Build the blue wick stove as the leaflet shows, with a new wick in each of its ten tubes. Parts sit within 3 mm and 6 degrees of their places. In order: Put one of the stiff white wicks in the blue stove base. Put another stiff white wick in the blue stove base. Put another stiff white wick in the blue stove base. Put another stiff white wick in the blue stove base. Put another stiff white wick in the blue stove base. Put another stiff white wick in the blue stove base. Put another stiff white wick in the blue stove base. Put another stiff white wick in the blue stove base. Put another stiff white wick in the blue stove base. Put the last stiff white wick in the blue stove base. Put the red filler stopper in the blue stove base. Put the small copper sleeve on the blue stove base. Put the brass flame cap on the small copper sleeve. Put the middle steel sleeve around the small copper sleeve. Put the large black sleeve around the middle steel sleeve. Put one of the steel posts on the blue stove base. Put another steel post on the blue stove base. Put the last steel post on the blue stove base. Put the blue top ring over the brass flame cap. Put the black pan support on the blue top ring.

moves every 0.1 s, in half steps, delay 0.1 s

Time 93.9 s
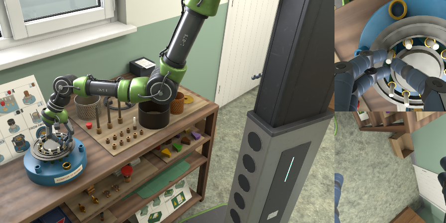C535 R614667542474584548460445573126t500425646i512574647m488574647e660597453 L408689477512599496405510471004t500510645i512487647m488493645e503622470

L564460551500502502500i500496500m500492502
L588464569500504502500t500505500i500498500m500493501
L602468581m500496501
L606476588500504500500i500501500
L605486590502504499500m500499501
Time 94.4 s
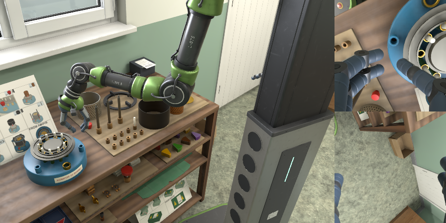C535 R614667542474584548460445573126t500425646i512574647m488574647e660597453 L425682491510599496404509472017t500517645i512483647m488485646e517625470

L602502593502506499500
L598516594m500499500
L596528596500506500500
L594536595500506500500
L592542595502508500500
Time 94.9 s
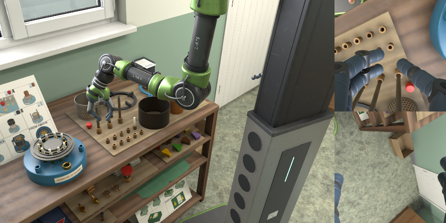C535 R614667542474584548460445573126t500425646i512574647m488574647e660597453 L445685512510599495403508476017t500517645i512483647m488484646e526626468

L590548594502508500500
L590550594502510500500
L586552593502510500500
L581550588502510500500
L573546578502508499500
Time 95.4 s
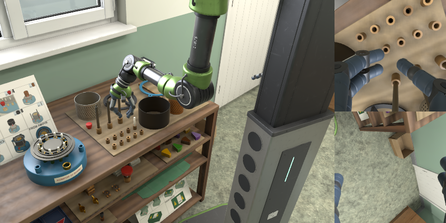C535 R614667542474584548460445573126t500425646i512574647m488574647e660597453 L462695530509600495402508482017t500517645i512483647m488483646e527626468

L552544554500506498500
L530542530
L512530511
hold
L500504500502500500500
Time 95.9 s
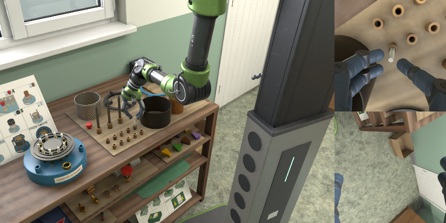C535 R614667542474584548460445573126t500425646i512574647m488574647e660597453 L470703539509599495401508486017t500517645i512483647m488484646e525626473

hold
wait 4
L498500500
hold
hold
hold
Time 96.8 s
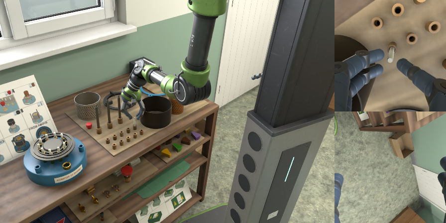C535 R614667542474584548460445573126t500425646i512574647m488574647e660597453 L470704539509600495401508486017t500517645i512483647m488484646e525626473

L500502498t500497500i500504500m500503500
L500504498t500496500i500505500m500504500
Lt500496500i500505500m500504500
Lt500496500i500505500m500504500
Lt500496500i500505500m500504500
L502498500t500496500i500505500m500504500
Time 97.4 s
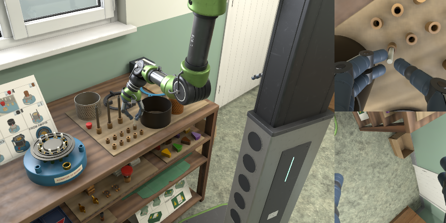C535 R614667542474584548460445573126t500425646i512574647m488574647e660597453 L470704539509600495401508486008t500513645i512489647m488488646e525626473

L502480499t500496500i500506500m500505500
L499460498t500501500i500501499m500505500
L487452486500496500500t500501500i500500499m500505500
L470452472500492500500t500496498i500504498m500501499
L449452450500486500500t500492497i500507498m500502498
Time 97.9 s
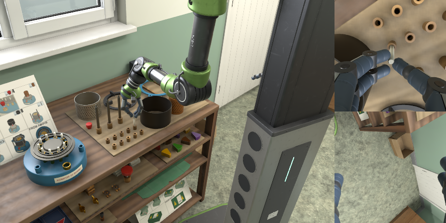C535 R614667542474584548460445573126t500425646i512574647m488574647e660597453 L469699539509600496401508485002t500512646i512491647m488494647e526626472

L430450433500480500500t500490496i500509497m500503497
L418446422500478500500i500509497
L412444416500476500500i500510496m500502499
L410444414498478500500t500494498
L408444413498480500500
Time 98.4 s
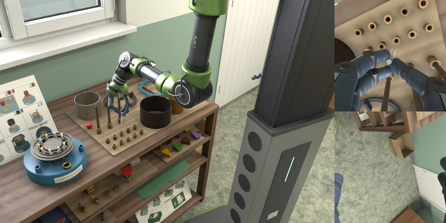C535 R614667542474584548460445573126t500425646i512574647m488574647e660597453 L453688523510599498405509471000t500508644i512491647m488497644e525626470

L408446415498484500500
L408450413498488501500
L406456415500496502500
L402464414
L398478413500498500500
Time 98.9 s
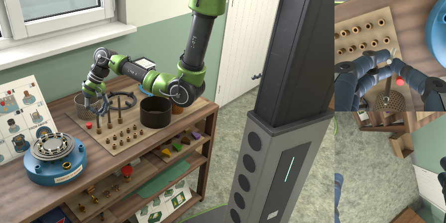C535 R614667542474584548460445573126t500425646i512574647m488574647e660597453 L436678507510599498408509462000t500508645i512491647m488497644e520625471

L396490414498492500500
L398504419498486501500
L403510426500482502500
L424516442500484502500
L448514460500488502500
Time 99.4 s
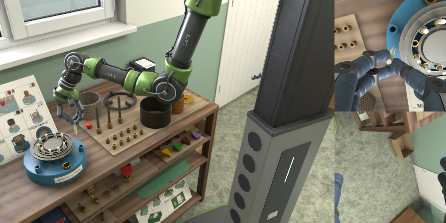C535 R614667542474584548460445573126t500425646i512574647m488574647e660597453 L414676489511599499411509456000t500508645i512491647m488497644e506623473

L474510479
hold
hold
hold
hold
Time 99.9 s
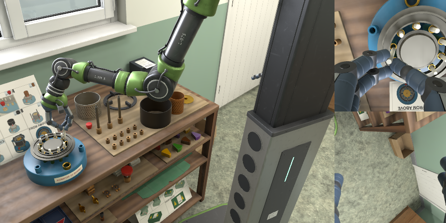C535 R614667542474584548460445573126t500425646i512574647m488574647e660597453 L407679484511599499413509452000t500508645i512491647m488497644e500621473

hold
Lt500495498i500511495
hold
L504498501
hold
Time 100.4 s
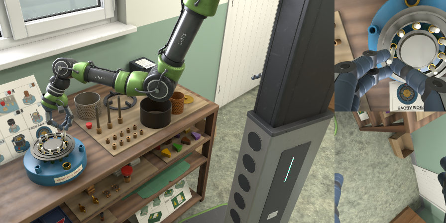C535 R614667542474584548460445573126t500425646i512574647m488574647e660597453 L407679484510599499413509452000t500508645i512492647m488497644e500621473

Lt500496498i500510496m500500501
Lt500498499i500508497m500498501
Lt500499500i500507497m500497501
hold
L502500499
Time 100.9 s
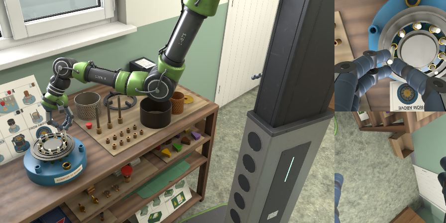C535 R614667542474584548460445573126t500425646i512574647m488574647e660597453 L407679484510599499413509452000t500510645i512492647m488495645e501621473

L504502499t500497499i500506498
L504506499
L504510501
L502512500
L502512500
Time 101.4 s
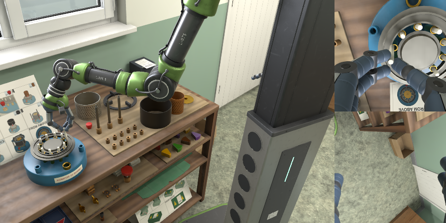C535 R614667542474584548460445573126t500425646i512574647m488574647e660597453 L408680484510599499413509452000t500510646i512492647m488494645e501621473

L502498500t500496499m500501500
Lt500495498i500506498
hold
Li500507497
hold
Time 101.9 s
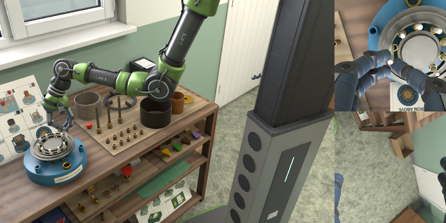C535 R614667542474584548460445573126t500425646i512574647m488574647e660597453 L407680484510599499413509452000t500509645i512492647m488495645e501621473

hold
L502496499
L502494499
L502492500
L502492500
hold
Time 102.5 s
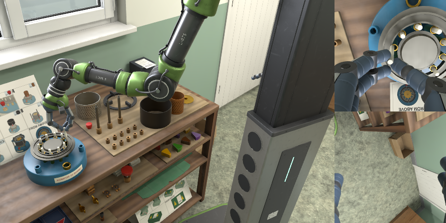C535 R614667542474584548460445573126t500425646i512574647m488574647e660597453 L408679484510599499413509452000t500509645i512492647m488495645e501621473

hold
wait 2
L498498501
L495500503
L495506503
L498510501
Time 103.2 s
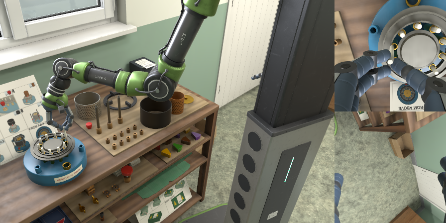C535 R614667542474584548460445573126t500425646i512574647m488574647e660597453 L407679485510599499413509452000t500509645i512492647m488495645e500621473

L500512500
L500512498
L502512499
L502512499
L502514500
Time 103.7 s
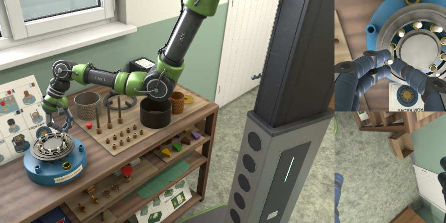C535 R614667542474584548460445573126t500425646i512574647m488574647e660597453 L407681485510599499413509452000t500509645i512492647m488495645e500621473

L502514500
L502514500
L502512500
L502512500
L502512500
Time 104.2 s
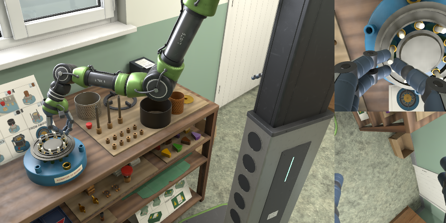C535 R614667542474584548460445573126t500425646i512574647m488574647e660597453 L407685485510599499413509452000t500509645i512492647m488495645e500621473

L502514500
L502514500
L502514499
L502512499
L502512499
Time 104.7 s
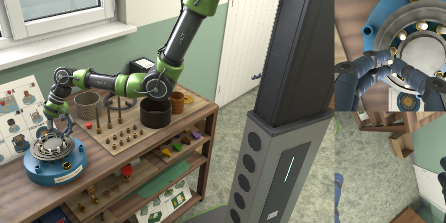C535 R614667542474584548460445573126t500425646i512574647m488574647e660597453 L407688485510599499413509452000t500509645i512492647m488495645e499621473

L502512500
L502512500
L502512500
L502512500
L502510500
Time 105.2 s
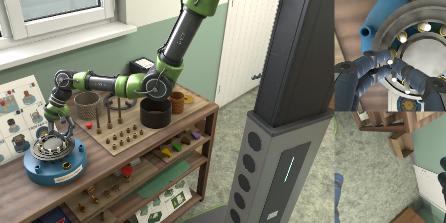C535 R614667542474584548460445573126t500425646i512574647m488574647e660597453 L407691485510599499413509452000t500509645i512492647m488495645e499621473

hold
hold
hold
L502498500t500498499i500504498
Lt500499500i500501500
Lt500501500i500499500m500499500
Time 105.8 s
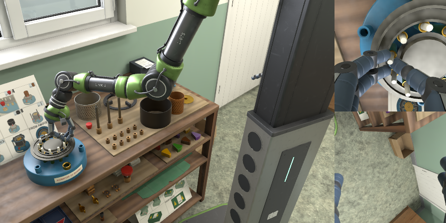C535 R614667542474584548460445573126t500425646i512574647m488574647e660597453 L407692485510599499413509452000t500509645i512492647m488495645e499620473

L502494500t500503500i500498500m500497500
L501480502t500504500i500496500m500495500
L501464513t500506500i500492500m500493501
L496452540500504502500t500514500i500485499m500485501
L494448573501506504500t500514500i500485499m500483501
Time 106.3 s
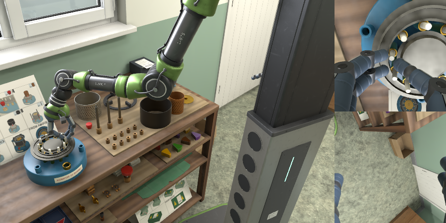C535 R614667542474584548460445573126t500425646i512574647m488574647e660597453 L407690485510599499413509452008t500514645i512488647m488491645e499621473

L491448603501508504500
L495454620501510504500t500505500
L501472628501510504500i500498500
L508494632500510506500
L520522627502510507500m500499500
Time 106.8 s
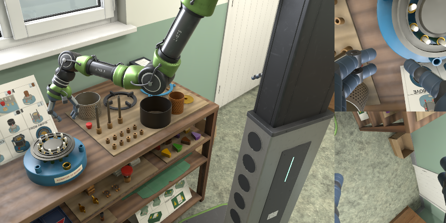C535 R614667542474584548460445573126t500425646i512574647m488574647e660597453 L405680506507600499410506457037t500528646i512473646m488474646e496619480

L528544620502510507500
L538568606503510505500
L543582591503512505500
L549596568503514505500
L546598546502516507500
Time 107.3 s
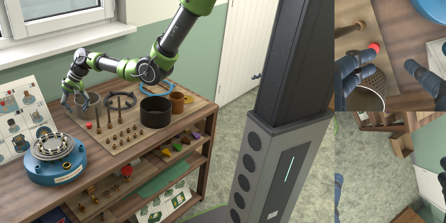C535 R614667542474584548460445573126t500425646i512574647m488574647e660597453 L410690530503600499407503464038t500528646i512473647m488473647e495616490

L537586526503518505500
L524564512501516502500
L511536505
L506516501502506500500
hold
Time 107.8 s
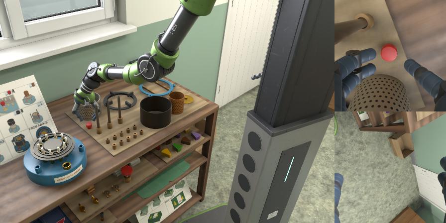C535 R614667542474584548460445573126t500425646i512574647m488574647e660597453 L417707537501600500403500474038t500528646i512473647m488473647e495615493

hold
hold
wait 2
L501498496
hold
hold
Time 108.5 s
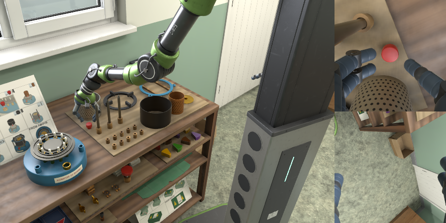C535 R614667542474584548460445573126t500425646i512574647m488574647e660597453 L417707537500600500403500476038t500528646i512473646m488473647e495615493

hold
L500512498
L500528498500500502500
L500538498
L500536498
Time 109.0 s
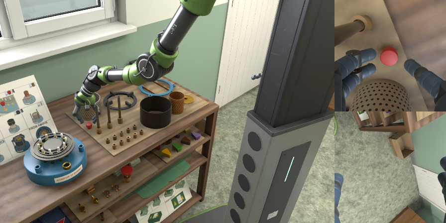C535 R614667542474584548460445573126t500425646i512574647m488574647e660597453 L417710536500600500403500475038t500528646i512473647m488473647e494615493

L500522498
hold
hold
L502500499
hold
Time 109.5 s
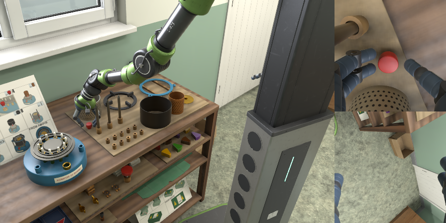C535 R614667542474584548460445574126t500425646i512574647m488574647e660597453 L416714536500600500403500476038t500528646i512473646m488473647e491613496

hold
hold
Lt500495500i500505500m500505500
hold
Lt500495500i500505500m500505500
Lt500495500i500505500m500505500
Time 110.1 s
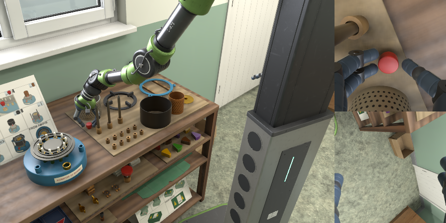C535 R614667542474584548460445574126t500425646i512574647m488574647e660597453 L417714536500600500403500476030t500524646i512477646m488477647e491612496

Lt500495500i500505500m500505500
Lt500495500i500505500m500505500
Lt500495500i500505500m500505500
Lt500499500i500501500m500501500
Lt500490496i500507497m500508497
Lt500480491i500515494m500516494
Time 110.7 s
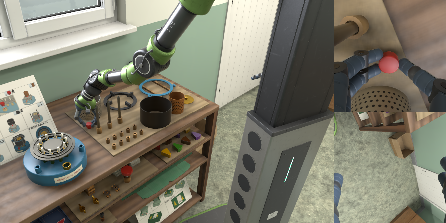C535 R614667542474584548460445573126t500425646i512574647m488574647e660597453 L417714536500600500403500476021t500519646i512482647m488481647e491612496

Lt500473486i500521491m500521491
Lm500521491
L500488498500498500500m500522490
L500472498500496500500t500476488
L496448493500492500500
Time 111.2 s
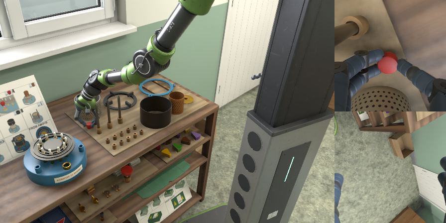C535 R614667542474584548460445574126t500425646i512574647m488574647e660597453 L416714536500600500403500475017t500516644i512483646m488482647e491613496

L487422486500486500500
L476408471500484500500
L463402452500484500500
L460408430500484500500
L461416410500484500500
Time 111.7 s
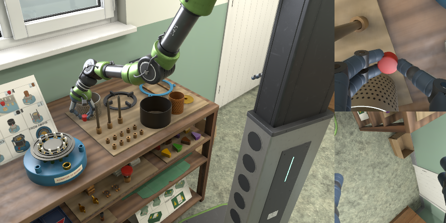C535 R614667542474584548460445574126t500425646i512574647m488574647e660597453 L413699532500600500406500467017t500516644i512483646m488482646e496616490

L471430394498482500500
L478438383498482500500
L488448375498482500500
L495454371500484500500
L504464369500486500500
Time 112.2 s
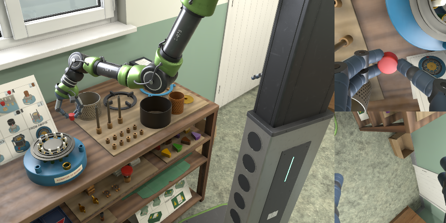C535 R614667542474584548460445573126t500425646i512574647m488574647e660597453 L406684511500600500411500455017t500516644i512483646m488482646e499620481

L508474368
L514484368
L521494367
L526506370
L527522373498502500500
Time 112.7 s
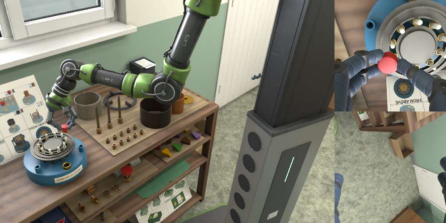C535 R614667542474584548460445573126t500425646i512574647m488574647e660597453 L408679483500600500414500450017t500516644i512483646m488482646e507623471

L526540387
L521560408t500477489i500521491m500523490
L515568438500502500500
L509566465
L506548485
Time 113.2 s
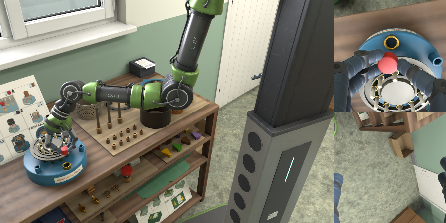C535 R614667542474584548460445573126t500425646i512574647m488574647e660597453 L413688461500600500413500451017t500516644i512483646m488482646e514625466

L503528497
hold
hold
hold
hold
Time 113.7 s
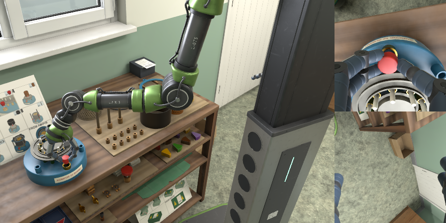C535 R614667542474584548460445573126t500425646i512574647m488574647e660597453 L413695459500600500413500451017t500516644i512483646m488482646e513625466

hold
hold
L501498502
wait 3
L502500500t500475488i500522490m500525488
L501504502t500474487i500524489m500526488
L500508502
L499510504
L497512503
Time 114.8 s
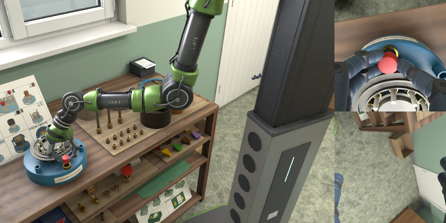C535 R614667542474584548460445573126t500425646i512574647m488574647e660597453 L413695459500600500413500451016t500516644i512483646m488482646e513625466

L497510503
L500508502
L500508502
L502508500
L502508500
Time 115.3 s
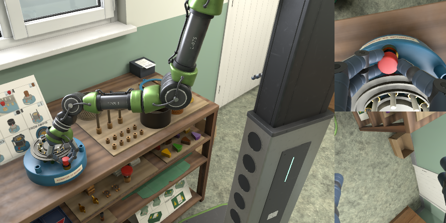C535 R614667542474584548460445573126t500425646i512574647m488574647e660597453 L412698460500600500413500451016t500516644i512483646m488482646e512624466

L502510500
L502512500
L502514500
L502514500
L502516500
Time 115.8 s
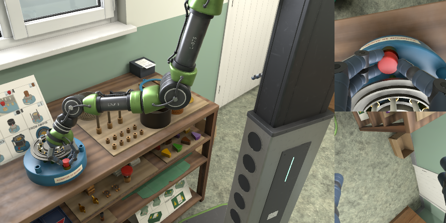C535 R614667542474584548460445573126t500425646i512574647m488574647e660597453 L412700460500600500413500451016t500516644i512483646m488482646e512624466

L502518500
L502522500
L502524500
L502528500
L502530500t500472485i500523491m500524490
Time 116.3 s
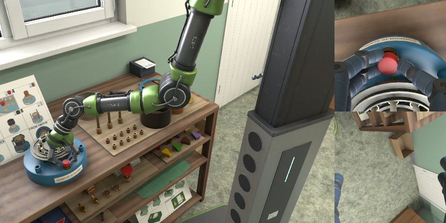C535 R614667542474584548460445573126t500425646i512574647m488574647e660597453 L412702460500600500413500451016t500516644i512484646m488482646e511624466

L502534500
L496504501500500500500
hold
hold
L498504501
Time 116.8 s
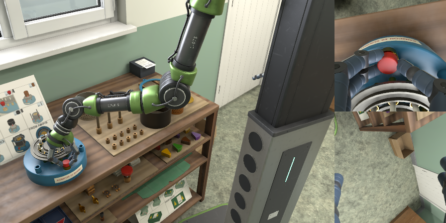C535 R615667542474584548460445573126t500425646i512574647m488574647e660597453 L412702460500600500413500451016t500515644i512483646m488482646e510624466

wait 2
Lt500478489i500519492m500520492
L496502501t500491497i500508498m500508498
Lt500501500i500499500m500499500
L498498501t500502500i500498500m500498500
L500488502500498500500t500503500i500498500m500498500
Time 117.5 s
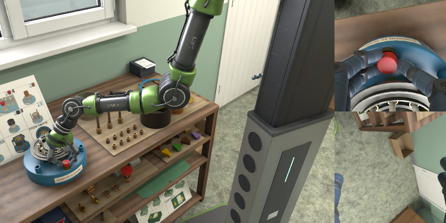C535 R614667542474584548460445573126t500425646i512574647m488574647e660597453 L412701460500600500413500451018t500516644i512481646m488480647e511624466

L503474505t500504500i500497500m500497500
L517464515500494500500t500512501i500489500m500489500
L536460528500494500500t500520501i500479499m500482499
L561456544500492500500t500526501i500475500m500477500
L580450559500494500500t500528501i500474500m500474500
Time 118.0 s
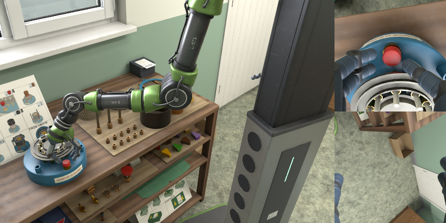C535 R614667542474584548460445573126t500425646i512574647m488574647e660597453 L414697462500600500414500449042t500528645i512470646m488470647e514625466

L594446569t500521500i500482500m500480500
L599448574500498500500
L600452578500502500500
L599460582500508500500i500498500
L598468588500514498500t500501500
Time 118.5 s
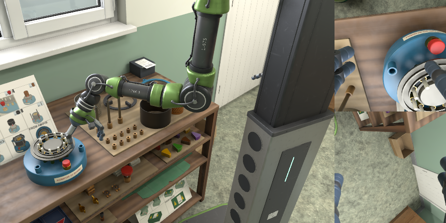C535 R614667542474584548460445573126t500425646i512574647m488574647e660597453 L432686476499600500415499447096t500557646i512444647m488444647e531626465

L599478592500520498500
L596488596500526498500
L595496598500530498500
L595502598502532499500
L597506598502532499500
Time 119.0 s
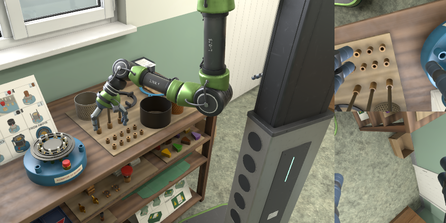C535 R614667542474584548460445573126t500425646i512574647m488574647e660597453 L452681495499600499408499460098t500558646i512443647m488443647e542625458

L598508594502530499500
L601508593500526498500
L603510592500524498500
L605510590500522498500
L606510586502520499500
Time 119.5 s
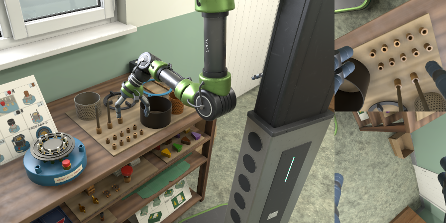C535 R614667542474584548460445573126t500425646i512574647m488574647e660597453 L473683515499600499402499479098t500558646i512443647m488443647e541624450

L609510585502518499500
L609510583500516498500
L609510583500514498500
L608508580500514498500
L601508575500514498500
